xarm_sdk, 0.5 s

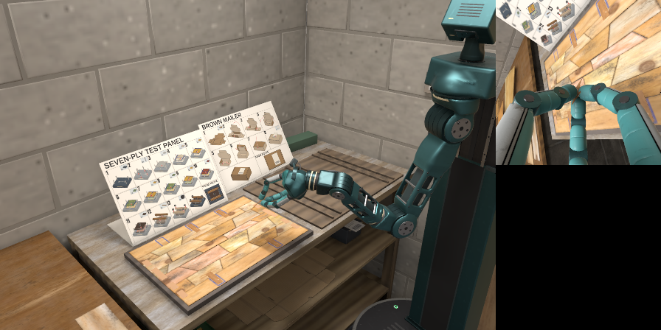R 552 -268 174, 58 -57 -58, -32 49 -81, 3, tips 0 -11 152, 8 5 152, -8 5 152. Base. Camera 1184 713 867, -45 -78 -44, -85 52 -3
arm.set_servo_cartesian([551.8, -268.0, 174.4, -125.4, 6.0, -138.6])
arm.set_gripper_position(19)
arm.move_thumb(0.0, -11.0, 151.9)
arm.move_index(8.3, 4.8, 151.6)
arm.move_middle(-8.2, 4.7, 151.7)
base.move(0.0, 0.0, 0.0)

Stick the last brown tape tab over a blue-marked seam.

arm.set_servo_cartesian([550.7, -269.5, 174.3, -125.4, 6.1, -138.6])
arm.set_gripper_position(11)
arm.move_thumb(0.0, -10.0, 151.4)
arm.move_index(7.7, 4.6, 151.5)
arm.move_middle(-7.4, 4.4, 151.5)
base.move(0.0, 0.0, 10.4)
